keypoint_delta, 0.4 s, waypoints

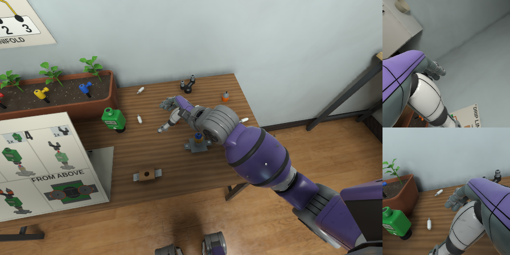R -92 435 312, -76 65 0, 0 1 100, 79, tips 15 1 125, 21 93 126, 4 96 126, -12 97 121. L -447 -106 101, -51 11 85, 83 -20 52, 96, tips 15 12 123, 21 -106 124, 4 -106 125, -13 -107 122. Base. Head -13 58. Camera 561, 0 85 53, 100 0 0

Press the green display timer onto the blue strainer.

R380489525492499506504498515t500497500i500503500m500500500r500499500 L500500500500500500500500500
